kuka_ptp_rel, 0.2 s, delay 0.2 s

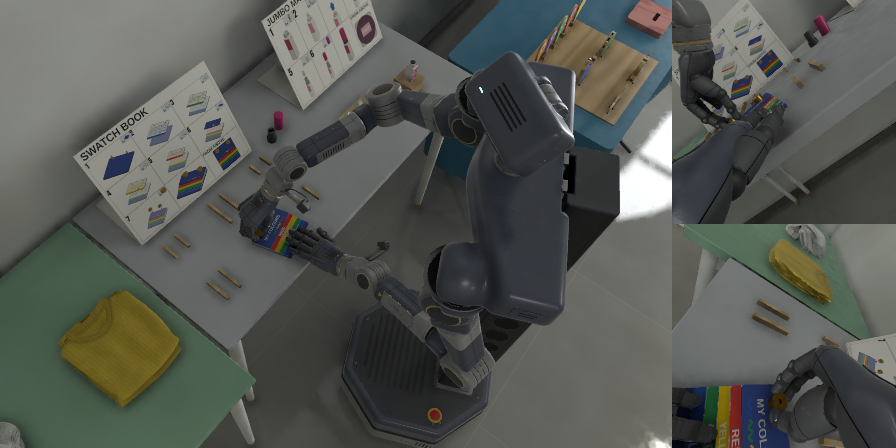R joints 29 55 -88 73 59 -45 -5, 545 -26 832, 0 0 -100, 65 76 0, 13, tips 14 32 125, 24 60 126, 6 60 126, -9 40 58, -22 40 53. L joints -10 -16 -25 93 -28 -23 24, 376 -26 760, 31 -15 -94, -84 42 -34, 30, tips 55 -104 74, 27 -143 97, 4 -154 101, -18 -145 97, -40 -123 85. Torso joints 619. Base. Camera 229 691 2226, 8 -49 -87, -97 -23 5

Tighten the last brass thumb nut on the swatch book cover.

R: PTP_REL {A1 -3.02, A2 -3.20, A3 2.53, A4 1.55, A5 -13.62, A6 -7.74, A7 18.87}
R: GRIP(0.0)
R: SET_ring({ring_x -0.9, ring_y 0.9, ring_z -0.7})
R: SET_little({little_x -0.6, little_y 1.1, little_z -1.5})
L: PTP_REL {A1 0.05, A2 0.04, A3 -0.02, A4 -0.24, A5 -0.09, A6 0.19, A7 0.11}
L: GRIP(15.0)
L: SET_ring({ring_x 0.0, ring_y -0.4, ring_z -0.8})
SET_torso({t1 1.1})
